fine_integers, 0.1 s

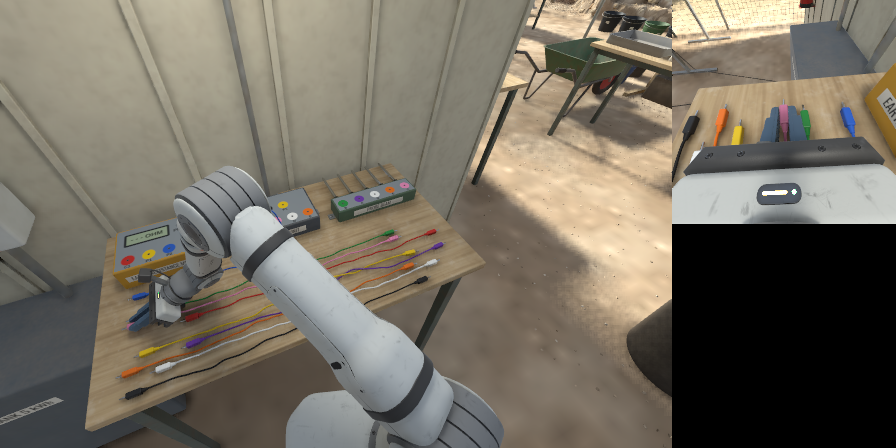R 383 596 33, -26 82 -50, 95 31 0, 12. Base. Camera 4 143 732, 69 -7 -72, -9 -100 0
38334,59578,3329,-12855,-17722,-7458,1193,0,0,0

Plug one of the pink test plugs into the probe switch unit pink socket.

38336,59620,8162,-13181,-18206,-7177,27,7,0,7
